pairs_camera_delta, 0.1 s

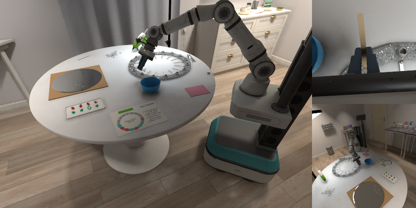R -100 -228 1077, -45 84 31, -52 -52 68, 9. Base. Camera 557, -2 -79 -62

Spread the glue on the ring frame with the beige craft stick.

position x=+35 y=+7 z=-16 rotation rx=+0.0 ry=+0.0 rz=-0.1 grip=-3 | base forward=+0 left=+0 turn_left=+0.0
